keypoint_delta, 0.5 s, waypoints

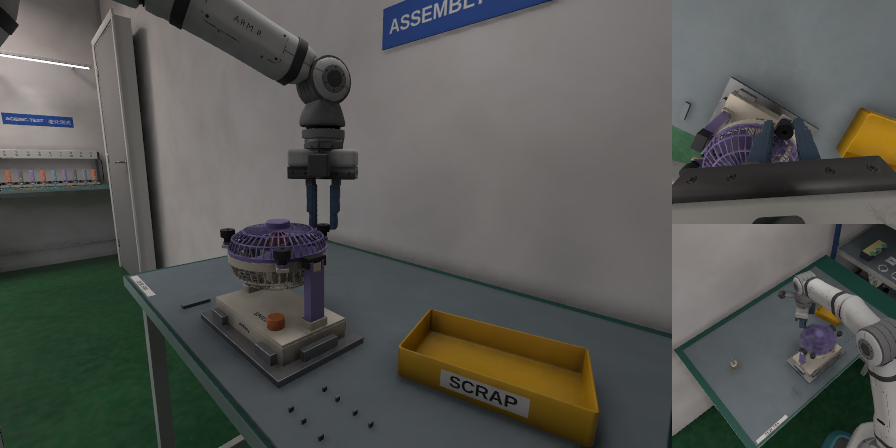R -21 106 558, 0 100 -1, 99 0 -16, 25. Base. Camera 275, 0 19 98, 100 -1 0

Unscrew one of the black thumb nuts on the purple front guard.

R505500496532500541464500459 B500500500
